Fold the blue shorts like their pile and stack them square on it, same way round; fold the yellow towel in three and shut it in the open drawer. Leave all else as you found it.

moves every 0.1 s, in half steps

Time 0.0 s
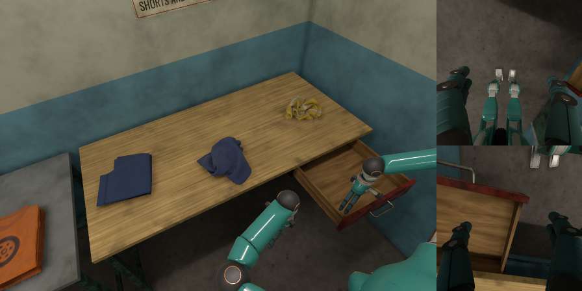C547 R627751390500600499424499435126t500425646i512574647m488574647e697670374 L542742354500600500577500564126t500575645i512426647m488426647e494683296

hold
R497492505 L493488504504500502500
R493478514501502502500 L481472509508502506500
R490464519503504503500 L471456512514504509500
R488458523504506502500 L465446515518506511500
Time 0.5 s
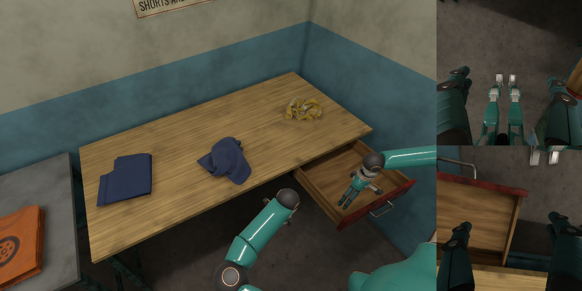C547 R625745393499600501423499436126t500425646i512574647m488574647e696666374 L537735356495600508578499563126t500575645i512426647m488426647e492679295

R487452527504506502500 L459438517519506513500
R485448532504508502500 L455432521520506514500
R484442533504508502500 L452426521522506516500
R482440534503508503500 L447422522524506516500
R483436536505508503500 L445418522526506517500
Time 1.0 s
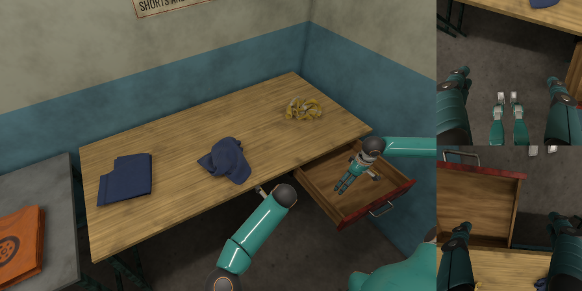C547 R621730402496600504419500442126t500425646i512574647m488574647e694667375 L524715362483594529582497558126t500575645i512426647m488426647e488669288

R482434537505508503500 L443416523526506517500
R480434538505508503500 L443414526526508517500
R480434538504508502500 L441416527527508519500
R480434538504508502500 L442416524527506519500
R482436537505508503500 L443418523526506517500
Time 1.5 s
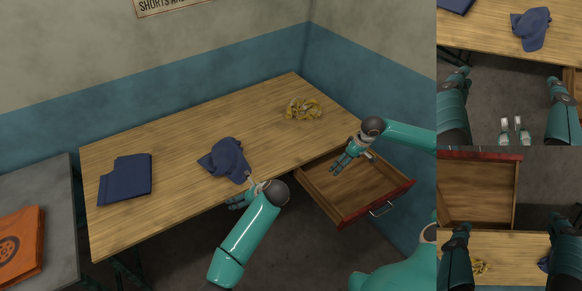C547 R616711412494599509415500448126t500425646i512574647m488574647e688674382 L508692369471580552586498551126t500575645i512426647m488426647e484660279

R482440534507508502500e466500522 L446422523524508516500
R484442533506508500500e466486519 L450428522524506516500
R484446530504508502500e471482515 L453434519523506514500
R485452529504506502500e475480511 L458440518519506513500
R487458525504504502500e477480510 L463448516518504511500
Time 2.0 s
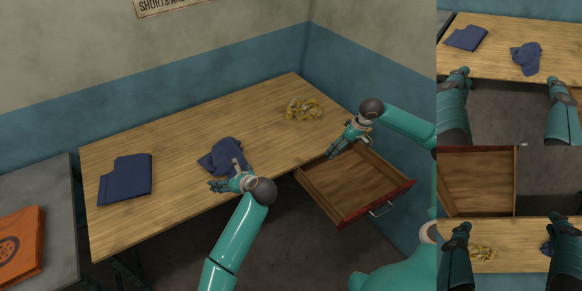C547 R612697421493599514411500454126t500425646i512574647m488574647e679671387 L495673376465563569589499546126t500575645i512426647m488426647e481656272

R489462520504504502500e480478507 L468452515516504510500
R493478514501504502500 L478472508509502508500
hold
R500500503
R500500500
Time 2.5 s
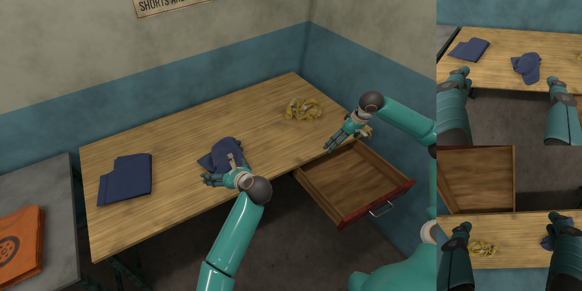C547 R610692423492599515410500456126t500425646i512574647m488574647e676668388 L492668377463558573589501545126t500575645i512426647m488426647e481655270

L498500501
B502500499
L500500500 B508501498
B517503495
B526505492
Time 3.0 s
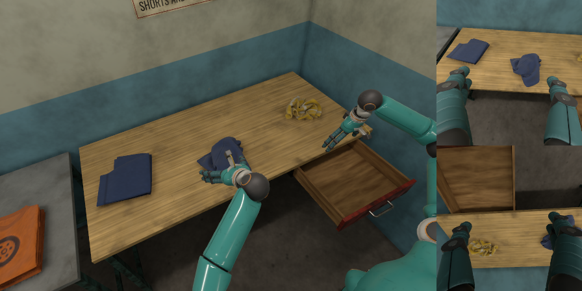C547 R610692425492598515410500456126t500425646i512574647m488574647e674668389 L491667380463557573590501544126t500575645i512426647m488426647e478655273

B534506490
B541507488
B547508486
B553508484
B558509482
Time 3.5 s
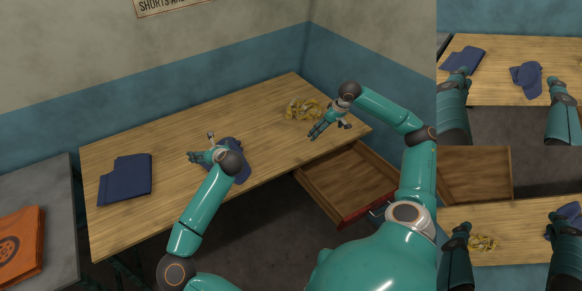C547 R598692442493599516408500461126t500425646i512574647m488574647e663668401 L476667404468557575592501539126t500575645i512426647m488426647e461655295

B563510481
B566510480
B568510480
B569511479
B569511479
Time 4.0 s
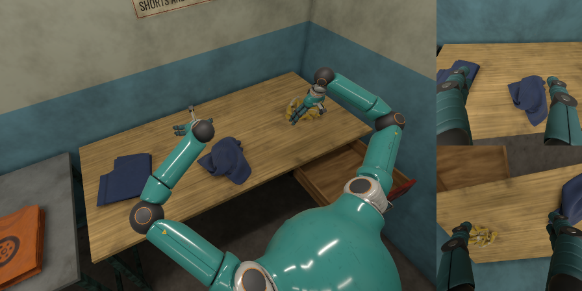C547 R585692465494599516405500468126t500425646i512574647m488574647e645668421 L461668435473558577594501533126t500575645i512426647m488426647e436655330

B568511479
B566510480
B563510481
B559509482
B555509484
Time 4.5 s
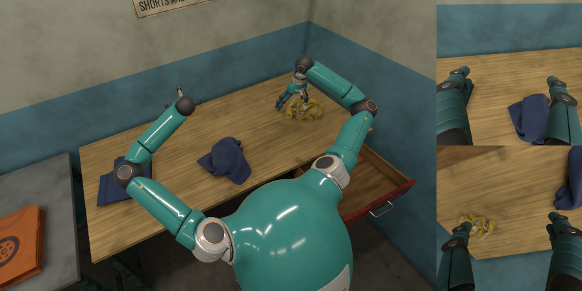C547 R572692492496599516403500476126t500425646i512574647m488574647e630668442 L446668473479558579597500525126t500575645i512426647m488426647e415655367

B549508485
B542507487
B535506489
B527504492
B519503494
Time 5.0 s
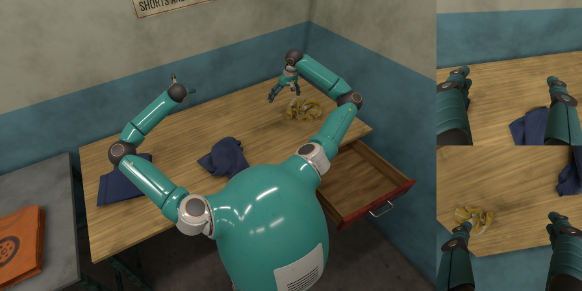C547 R566692507497599516402500480126t500425646i512574647m488574647e622668455 L440668492483558580598500521126t500575645i512426647m488426647e403655390

B511502497
hold
hold
hold
hold
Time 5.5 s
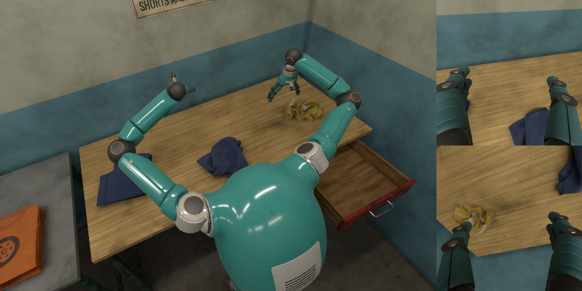C547 R566692507497599517402500480126t500425646i512574647m488574647e620668457 L440667493483557580598501521126t500575645i512426647m488426647e402655393

hold
hold
hold
hold
R485500495497498500500e492498507 L482508489496498498500
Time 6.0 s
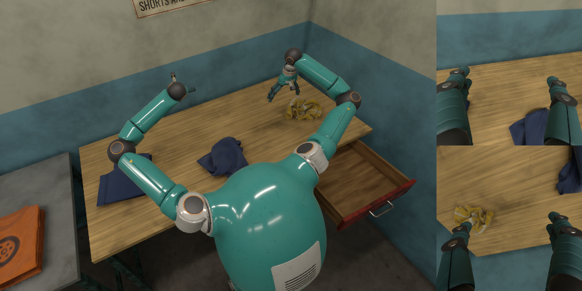C547 R566692507497599516402500480126t500425646i512574647m488574647e620668457 L439668493483558580598500521126t500575645i512426647m488426647e402655393

R468502491496496498500e481490514 L462516478493498498500
R456502486496496498500e478494517 L448522471492496497500
R453500483496496498500e472488519 L446522468492496497500
R453504483493496498500e470492521 L443528465489496496500
R449502484493496498500e466490522 L439526463488496495500
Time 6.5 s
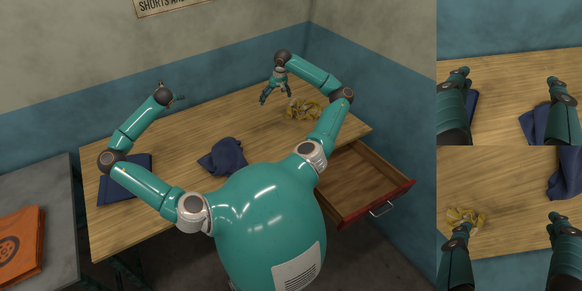C547 R554693503498599511403501476126t500425646i512574647m488574647e614666461 L425674485482565574597499524126t500575645i512426647m488426647e395657384

R445504482492494497500e465486520 L433530460486494496500
R440500480493494498500e459476520 L431526457486494496500
R439502479492494499500e458476518 L427532455485494495500
R439504479490494498500e453478519 L424532455485494495500
R436502479490494498500e449484521 L422532454486494496500
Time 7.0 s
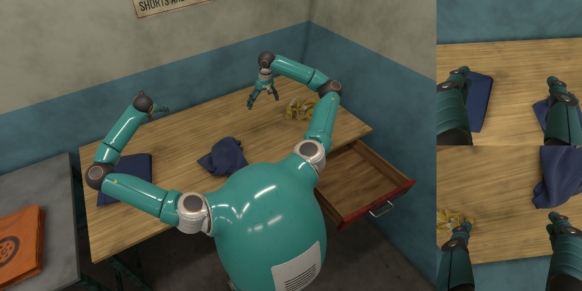C547 R538694497500600503404501471126t500425646i512574647m488574647e603661466 L405683473481575563596499530126t500575645i512426647m488426647e388659370

R435506477492494497500e448484519 L422538454485494495500
R433502478493494498500e448484516 L422530454488494495500
R435504477492494499500e445488516 L421536452485492495500
R435502477490492498500e442484513 L422532454485492495500
R436502479492492497500e443486510 L424532455486494496500
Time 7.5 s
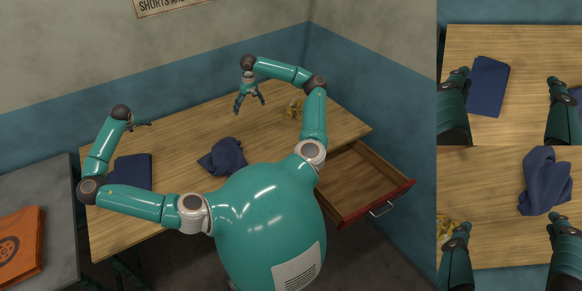C547 R520695491503600495407501464126t500425646i512574647m488574647e588657471 L384692460482584552593498536126t500575645i512426647m488426647e385662358

R438506480493494498500e443492510 L427534455486494496500
R440504480493496498500e446486505 L428530457486494496500
R445504479493494498500e449486502 L432530458486494496500
R447500482493494498500 L436526463489496496500
R451504484493496498500 L442528463489496496500
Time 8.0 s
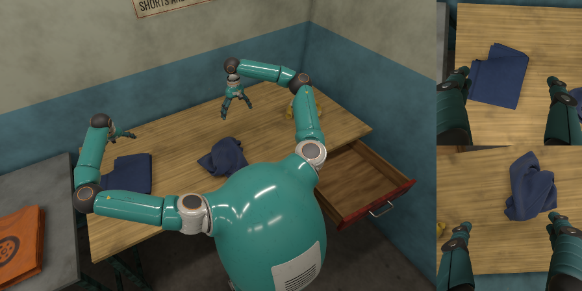C547 R505695485506599488409501460126t500425646i512574647m488574647e572654472 L365701448483590541592499540126t500575645i512426647m488426647e383663352

R454504484493496498500 L444524466489494496500
R458502486494496500500 L451520471490496498500
R465502488496496498500 L458518476493496498500
R481500493497498500500 L474510485496498498500
R493500498 L492504494
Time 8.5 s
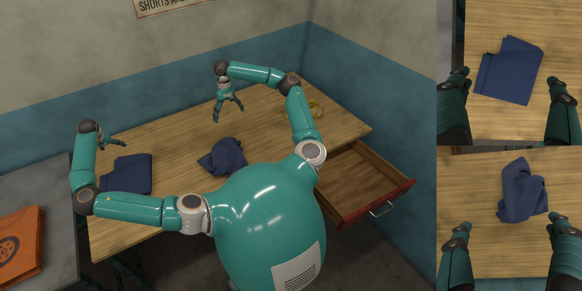C547 R496696482508598484410500457126t500425646i512574647m488574647e562655473 L354705442484593534590500543126t500575645i512426647m488426647e383665351

hold
hold
R507498502497506503500 L513502502499496498500t500496500i500504500m500504500
R513496502491512505500 L527504506497494500500t500488500i500512500m500512500
R518496503488514508500 L535504509496492498500t500488500i500512500m500512500
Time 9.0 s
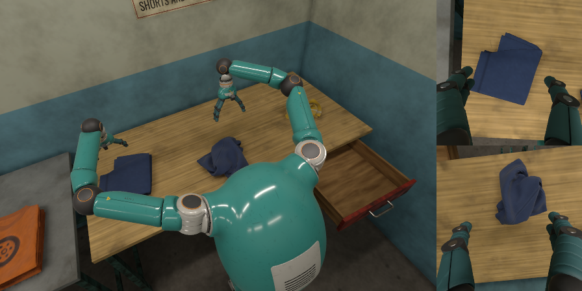C547 R498695483504598480407496462126t500425646i512574647m488574647e564655473 L358706443484593532589500545116t500568646i512434647m488434647e383665351

R520496504487514509500 L536504508497492497500t500490500i500511500m500511500
R518496503487516509500 L536506508497492497500t500493500i500511500m500511500
R518494503487518509500 L539506508497492497500t500494500i500511500m500511500
R521494503487518509500 L542506509496490495500t500494500i500511500m500511500
R524494503484518509500e538506498 L545506509496490495500t500494500i500511500m500511500
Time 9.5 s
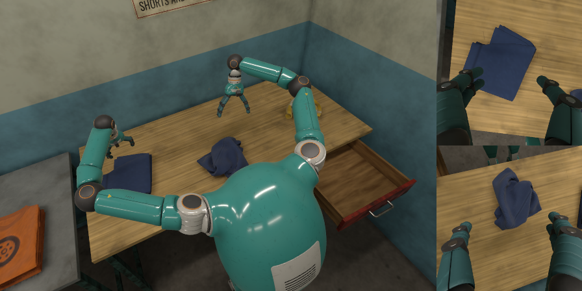C547 R503694483491594468404484479126t500425646i512574647m488574647e573658474 L369707445484595528585498553089t500556646i512450647m488450647e383665354

R524494503484520509500e541502496 L546508510497490497500t500493500i500511500m500511500
R524494503484520512500 L546508510496490498500t500492500i500511500m500511500
R524494503482520510500 L549508510495490497500t500491500i500505500m500505500
R525494505482522510500 L550506512496490495500t500491500i500504500m500504500
R527494503481522511500 L552508511496488495500t500491500e505496524
